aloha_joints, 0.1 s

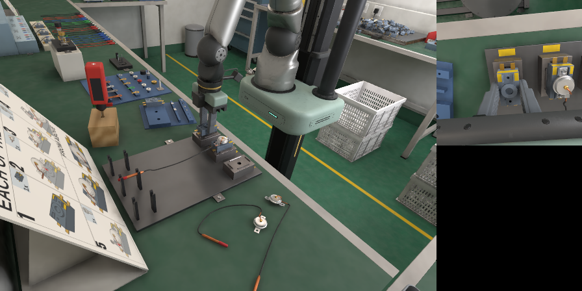R joints -21 22 -10 137 10 22 2, 375 72 63, 0 0 -100, 0 100 0, 30. Torso joints 465. Base. Camera 772 632 503, -50 -63 -60, -82 57 8
[-0.366, 0.375, -0.172, 2.389, 0.173, 0.387, 0.042, 0.27, 0.465, 0.000, 0.000, 0.000]

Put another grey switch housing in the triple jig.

[-0.357, 0.394, -0.163, 2.390, 0.181, 0.365, 0.034, 0.18, 0.465, 0.000, 0.000, 0.000]
